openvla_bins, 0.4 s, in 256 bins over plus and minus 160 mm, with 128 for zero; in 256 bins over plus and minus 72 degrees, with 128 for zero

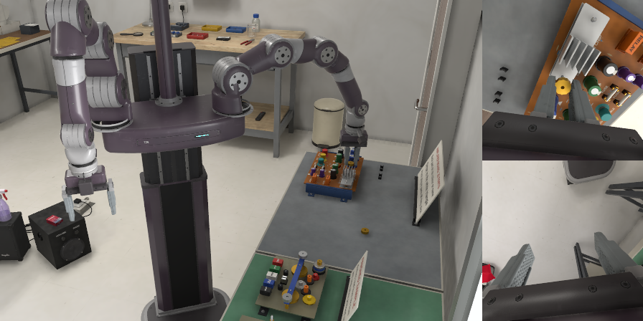R -391 134 1223, 1 88 48, 97 -14 22, 94. L 418 3 1768, 1 88 47, -100 -3 8, 23. Base. Camera 938, -1 -88 -47

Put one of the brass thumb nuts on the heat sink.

128 128 128 128 128 128 255 128 130 129 128 128 128 4 128 128 128
